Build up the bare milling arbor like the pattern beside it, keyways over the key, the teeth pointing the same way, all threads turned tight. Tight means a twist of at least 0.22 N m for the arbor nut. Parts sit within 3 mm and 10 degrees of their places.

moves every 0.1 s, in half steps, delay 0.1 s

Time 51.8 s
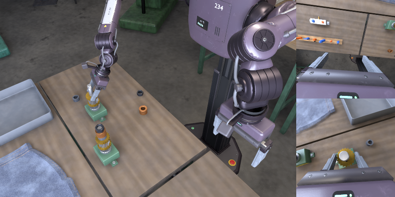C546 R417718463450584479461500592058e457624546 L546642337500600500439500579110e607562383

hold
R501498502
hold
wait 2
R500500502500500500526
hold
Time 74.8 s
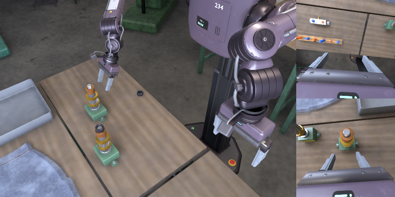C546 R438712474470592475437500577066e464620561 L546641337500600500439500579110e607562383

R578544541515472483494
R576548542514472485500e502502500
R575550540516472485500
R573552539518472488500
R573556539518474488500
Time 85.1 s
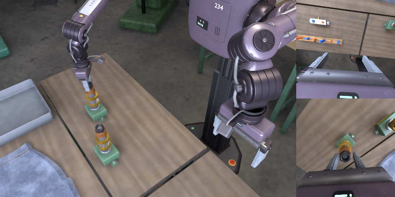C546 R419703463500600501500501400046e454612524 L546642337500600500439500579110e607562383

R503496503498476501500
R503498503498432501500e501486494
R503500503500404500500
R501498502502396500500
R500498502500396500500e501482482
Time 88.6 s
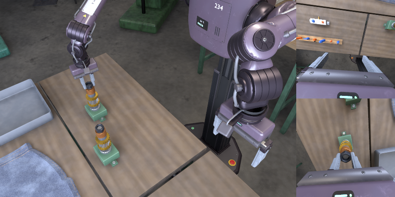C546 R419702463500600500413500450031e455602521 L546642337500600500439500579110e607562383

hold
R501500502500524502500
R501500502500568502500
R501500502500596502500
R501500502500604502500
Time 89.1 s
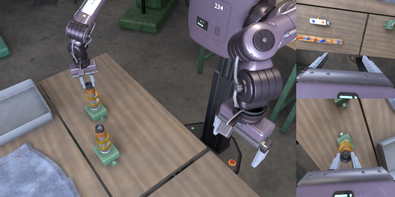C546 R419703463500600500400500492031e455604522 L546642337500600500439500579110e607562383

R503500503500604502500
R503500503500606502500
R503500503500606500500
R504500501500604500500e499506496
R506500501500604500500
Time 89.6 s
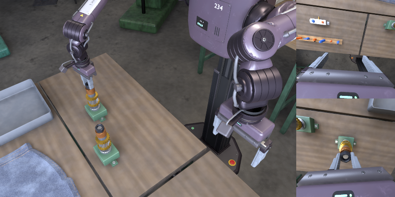C546 R419703463500600500440500580031e454609524 L546641337500600500439500579110e607562383

R506500501500604500500e500502494
R506500501500606500500
R506500500500606500500e500502492
R506500500500606500500e500496492
R506500500500604500500
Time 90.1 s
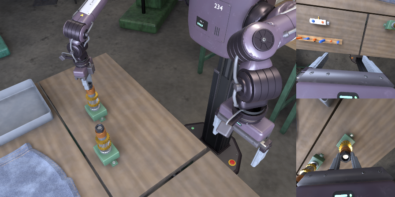C546 R419703464500600500537500593031e454609525 L546642337500600500439500579110e607562383

R506500500500604500500e500502492
R505500497500604500500e500496485
R505500497500604500500e500498485
R505500497500604500500
R505500497500604500500e500504492
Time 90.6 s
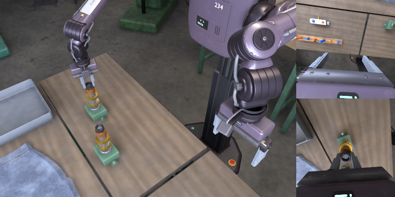C546 R419703464500600500598500518031e454610525 L546642337500600500439500579110e607562383

R503500497500606500500
R503500497500604500500e499502487
R503500497498604500500e500498492
R501500496498604500500e500496492
R501500496500606500500
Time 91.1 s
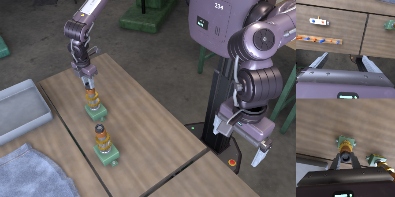C546 R419703464500600500567500426031e454609524 L546642337500600500439500579110e607562383

R500500498498606500500
R500500498498604500500e499514498
R500500498500580500500
R500500498498538500500
hold
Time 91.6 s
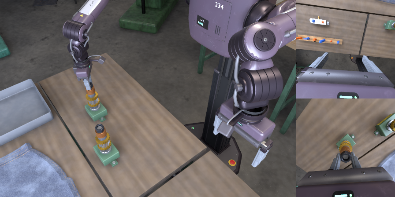C546 R419703463500600500496500400031e454612525 L546642337500600500439500579110e607561383

hold
R501500502500500500500
hold
hold
hold
R501498502
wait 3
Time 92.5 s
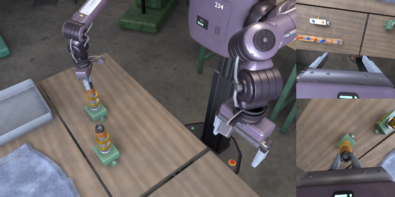C546 R419703463500600500496501400031e454612525 L546642337500600500439500579110e607561383

R501498502500500500515
hold
hold
hold
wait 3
R502500500500472500500
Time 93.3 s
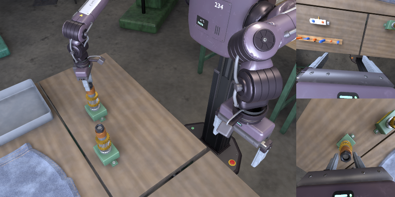C546 R419703463500600501496501400046e454612525 L546642337500600500439500579110e607561383

R502500500498428501500
R502498500498402501500
R501498502500396500500e501482482
R501498502502396500500
R502498500500396500500
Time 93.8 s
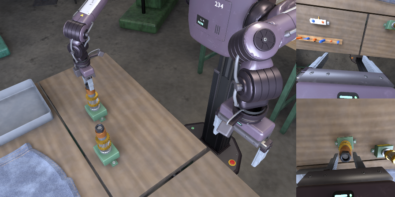C546 R419703463500600500573500432046e454608524 L546641337500600500439500579110e607560383

R502500500500396500500
R501498502500396502500e502482482
R501498502500396500500
R501496502500396500500
R501498502500396502500
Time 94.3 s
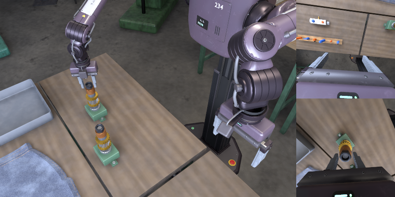C546 R419703463500600500597500526046e455603522 L546641337500600500439500579110e607561383

R503500503500396500500e500500492
R501498502500398500500
R501500502500396500500e500502492
R501498502500396500500e500504494
R501498502500396500500e499508496
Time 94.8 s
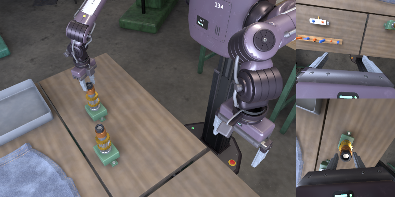C546 R419703463500600500531500595046e455603522 L546642337500600500439500579110e607561383

R501498502500396502500
R501498502500396502500e500504494
R502498500500396500500
R503500503500396500500e500504494
R501498502500396500500e500504494
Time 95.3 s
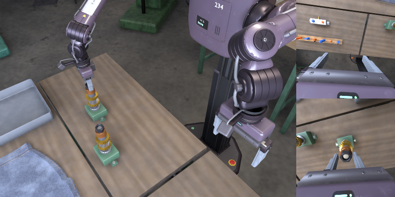C546 R419703463500600500436500577046e455603522 L546642337500600500439500579110e607561383

R501500504500396500500e500504494
R501498502500396500500e500502492
R503498503500396500500
R502498500500396500500e500504494
R502498500500396500500
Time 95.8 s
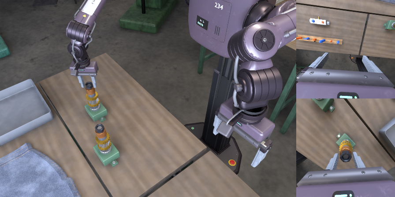C546 R419703463500600500401500487046e455603522 L546642337500600500439500579110e607561383

R501500502500424500500e500504494
R501498502500466500500
hold
R501498502500500500472
hold
hold
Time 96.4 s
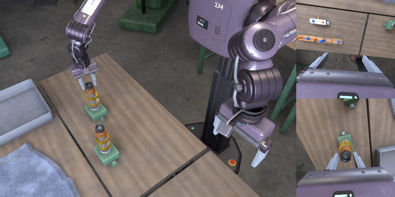C546 R419703463500600500412500453046e455603522 L546642337500600500439500579110e607561383

hold
hold
hold
hold
R501498502500528502500
R502498500500572502500
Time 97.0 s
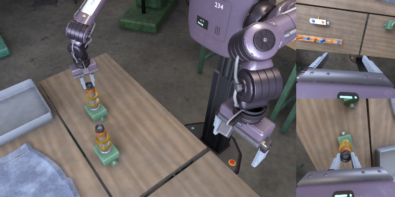C546 R419703463500600500410500456031e455603522 L546642337500600500439500579110e607561383

R502498500500598500500
R502498500500604500500
R504498501500604502500
R504498501500604502500
R504498501500604500500e499510496
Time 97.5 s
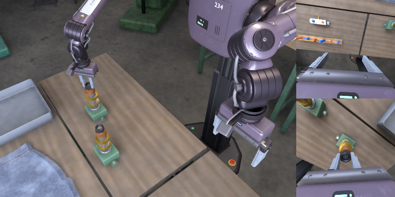C546 R419703463500600500411500546031e454609524 L546642337500600500439500579110e607561383

R504498501500604500500e500500494
R504498501500604500500
R504498501500606500500e500500494
R504498501500606500500
R504498499500604500500e500498492
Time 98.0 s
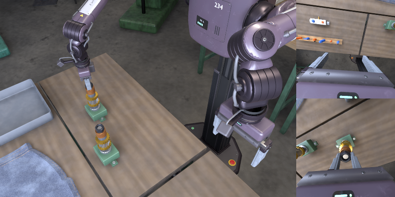C546 R419703463500600500492500600031e454610525 L546641337500600500439500579110e607561383

R504498499500604500500
R504498499500604500500e500498492
R504498499500606500500
R504498499500604500500e500502492
R504498499500606500500
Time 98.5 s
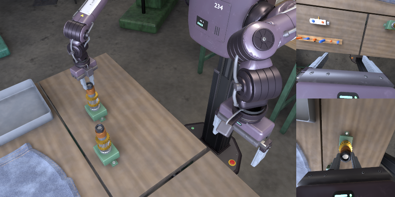C546 R419703464500600500580500560031e454609525 L546641337500600500439500579110e607562383

R504498499500606500500e499500487
R502498499500604500500
R502498499500604500500e501496490
R502498499500604500500
R502498499500604500500e500502494
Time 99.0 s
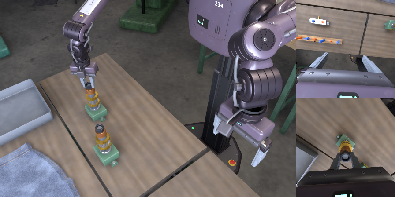C546 R419703464500600500593500464031e454610524 L546642337500600500439500579110e607562383

R502498499498606500500e500498494
R502498499498606500500
R502498499500606500500
R500498498498604500500
R500498498498576500500e499510496
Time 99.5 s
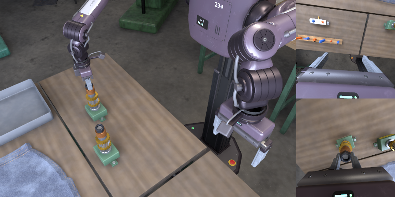C546 R419703463500600500519500402031e454613525 L546642337500600500439500579110e607561383

R500498500500534500500
hold
hold
R501498502500500500500
hold
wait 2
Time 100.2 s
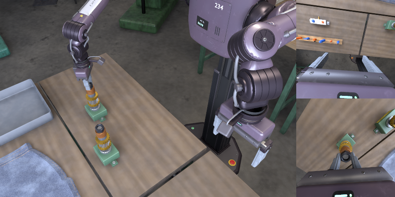C546 R419703463500600500494500400031e454613525 L546642337500600500439500579110e607562383

hold
hold
hold
hold
hold
R501498502500500500515
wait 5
R504500501500486500500
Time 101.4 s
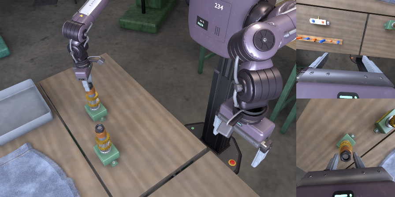C546 R419703463500600500494500400046e454613525 L546642337500600500439500579110e607562383

R502498500500446500500
R502498500500410500500
R502498500500398502500e501480488
R502498500498396501500
R501498502500396500500
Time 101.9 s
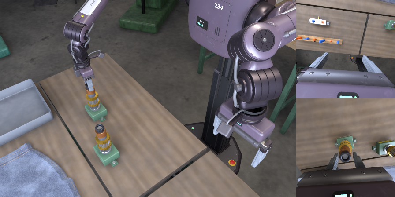C546 R419703463500600500566500425046e454609524 L546642337500600500439500579110e607562383

R501500502500396500500
R501498502500396500500
R503498503500396500500e502478482
R501498502500396500500
R501498502500396502500e501492488
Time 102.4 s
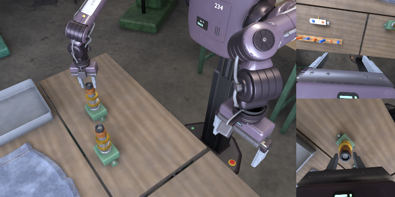C546 R419703463500600500599500516046e455604522 L546642337500600500439500579110e607562383

R501498502500396502500
R501498502500396500500e500504494
R501498502500396500500
R501500504500396500500e500504494
R502498500500394502500e500504494
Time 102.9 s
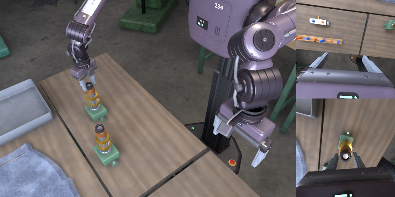C546 R419703463500600500539500592046e455603522 L546642337500600500439500579110e607562383

R503500503501396502500e500504494
R501498502500396500500
R501498502500396500500e500500492
R501498502500396500500e499508496
R503500503500396500500
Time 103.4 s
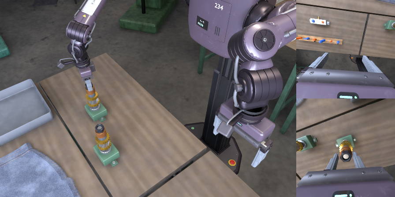C546 R419703463500600500443500582046e455603522 L546642337500600500439500579110e607562383

R501498502500396500500e500504494
R502496500500396500500
R501500502500396500500e500504494
R502498500500394502500
R503500503500396500500e500504494
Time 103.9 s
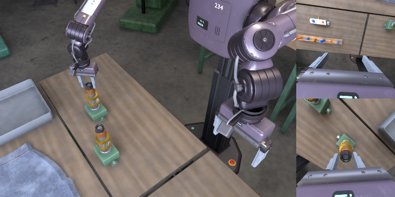C546 R419703463500600500400500496046e455603522 L546642337500600500439500579110e607562383

R501498502500410500500
R501500504500450500500
R501498502500484500500
hold
R502498500500500500472
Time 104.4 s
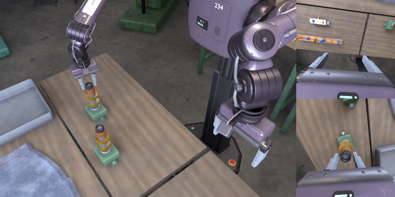C546 R419703463500600500411500455046e455602522 L546642337500600500439500579110e607562383

hold
hold
hold
hold
hold
R501498502500514500500
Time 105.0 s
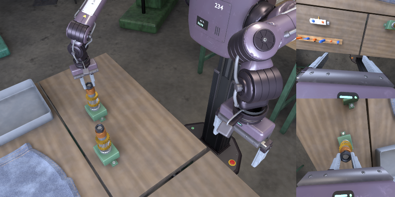C546 R419703463500600500411500455031e455602522 L546642337500600500439500579110e607562383

R501498502500554500500
R501498502500590500500
R501498502500602500500
R503498503500604500500
R503498503500604500500
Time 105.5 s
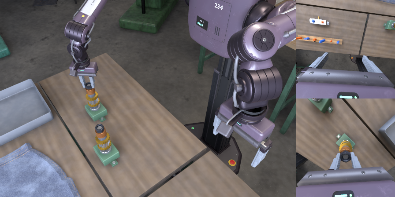C546 R419703463500600500405500531031e454607523 L546642337500600500439500579110e607562383

R504498501500604500500
R504498501500604500500e499512498
R504498501500604500500e500500494
R504498501500604500500
R506498501500604500500e500502494
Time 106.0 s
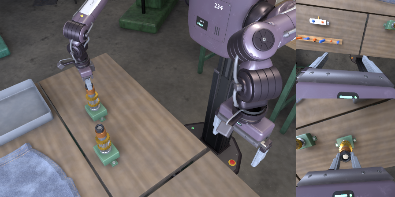C546 R419703463500600500475500597031e454610524 L546642337500600500439500579110e607562383

R506498501500604500500e500500494
R506498500500604500500e500494492
R504498499500604500500
R504498499500604500500e500500492
R504498499500604500500
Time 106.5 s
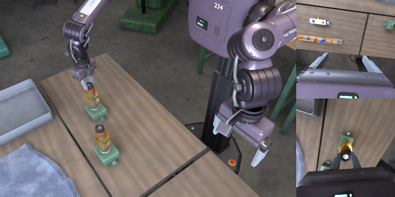C546 R419703464500600500569500573031e454610524 L546642337500600500439500579110e607562383

R504498499500604500500e500498492
R505498497500604500500
R505498497500604500500e499502487
R503498497500604500500e499500487
R503498497500604500500e500498492
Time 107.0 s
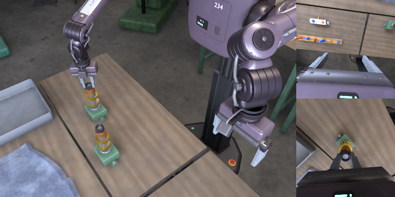C546 R419703464500600500598500481031e454610524 L546641337500600500439500579110e607561383

R502498499500604500500e500502492
R502498499500604500500e500500494
R500498498500604500500e500498494
R500498498500604500500
R500498498500604500500
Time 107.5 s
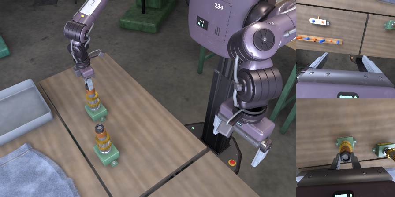C546 R419703464500600500537500407031e454611524 L546642337500600500439500579110e607562383

R500498498500592502500
R500498500500552502500
hold
R500498500
hold
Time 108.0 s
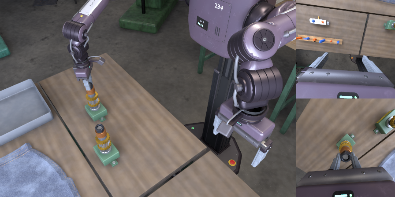C546 R419703463500600500494500400031e454613525 L546642337500600500439500579110e607562383

R500498500500500502515
hold
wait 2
R502498500500498500500
hold
R503500503500486500500e498492493
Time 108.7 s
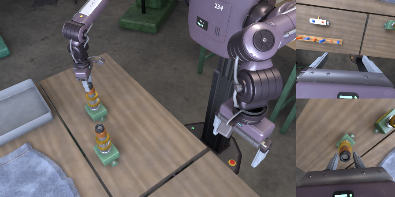C546 R419703463500600500495500400046e454613525 L546642337500600500439500579110e607562383

R503500503500446500500
R501498502500412500500
R501498502500398500500
R502498500500396500500e502478486
R501500502500396502500
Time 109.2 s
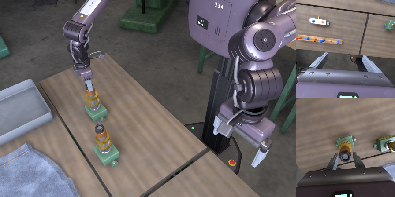C546 R419703463500600500559500419046e454609524 L546642337500600500439500579110e607562383

R501498502500396502500
R501498502500396500500
R501498502500396500500e502480482
R501498502500396500500
R501498502500396500500e501496488
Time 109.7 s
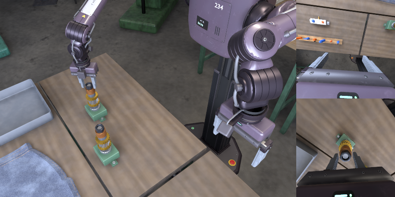C546 R419703463500600500600500506046e455603522 L546641337500600500439500579110e607562383

R501498502500396500500e499508496
R501498502500396500500
R501498502500396502500e500502494
R503500503500396502500
R503500503500396500500e500504494
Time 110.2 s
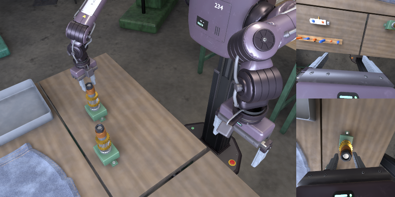C546 R419703463500600500548500588046e455603522 L546642337500600500439500579110e607562383

R502498500500396500500
R501500502500396500500e500502492
R501498502500396502500e499506496
R501498502500396500500e500506494
R501498502500396500500e500504494
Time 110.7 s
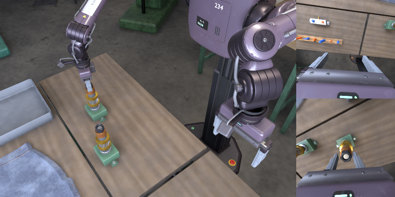C546 R419704463500600500452500587046e455603522 L546642337500600500439500579110e607562383

R501498502500396500500
R501498502500396500500e500504494
R502498500500396502500
R503500503500396500500e500506494
R501498502500396500500e499508496
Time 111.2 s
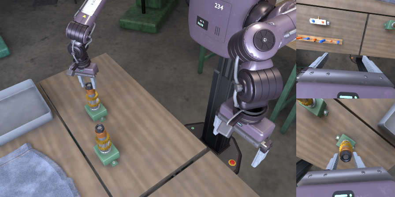C546 R419703463500600500400500506046e455603522 L546642337500600500439500579110e607562383

R501500504500410500500
R501498502500448500500e500504494
hold
hold
R501500502500500500472
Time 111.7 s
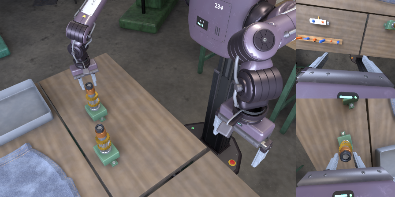C546 R419703463500600500411500454046e455604522 L546642337500600500439500579110e607562383

hold
hold
R504498501
hold
hold
R501498502
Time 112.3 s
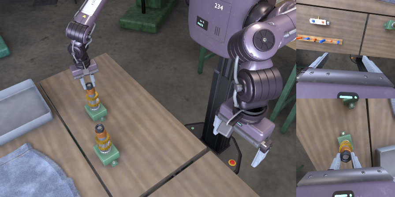C546 R419704463500600500411500454031e455604522 L546642337500600500439500579110e607562383

hold
R501498502500514500500
R501498502500556500500
R501498502500592500500
R501498502500606500500
R503498503500608500500
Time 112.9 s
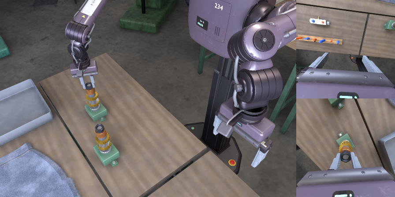C546 R419704463500600500400500502031e454608524 L546642337500600500439500579110e607562383

R503498503500608500500
R503498503500608500500e499506496
R504498501500608500500
R506498501500608500500e500500494
R506498501500608500500e500498494
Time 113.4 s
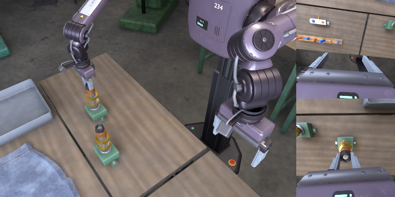C546 R419704463500600500452500588031e454610524 L546642337500600500439500579110e607562383

R506498501500608500500e500500494
R506498500500608500500e500498494
R506498500500606500500e500498492
R506498500500606500500e500500494
R504498499500608500500e500502494
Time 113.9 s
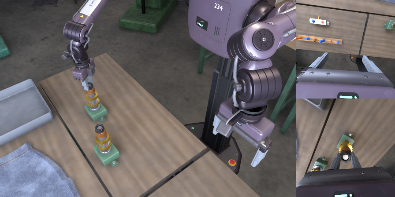C546 R419704464500600500551500586031e454610524 L546642337500600500439500579110e607562383

R505498497500608500500e500500494
R505498497500608500500e500500494
R505498497500608500500e500500494
R503498497500600500500
R503498497500580500500e500500494
